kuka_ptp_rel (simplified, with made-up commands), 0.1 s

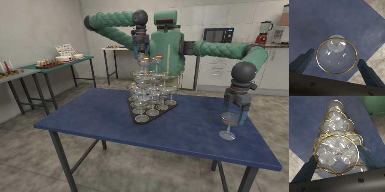R joints 121 33 -101 107 -65 89 3, 691 -48 1069, 0 0 -100, -93 38 0, 91. L joints 94 51 -94 76 -88 88 -42, 918 460 839, 0 0 -100, 93 38 0, 102. Torso joints 496. Base. Camera 1589 241 1220, -87 -27 -42, -28 96 -3

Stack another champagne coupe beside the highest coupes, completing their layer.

R: PTP_REL {A1 -0.12, A2 0.02, A3 -0.12, A4 0.12, A5 -0.16, A6 -0.20, A7 0.05}
R: GRIP(86.2)
L: PTP_REL {A1 -0.16, A2 -0.03, A3 -0.04, A4 -0.03, A5 -0.06, A6 -0.19, A7 0.00}
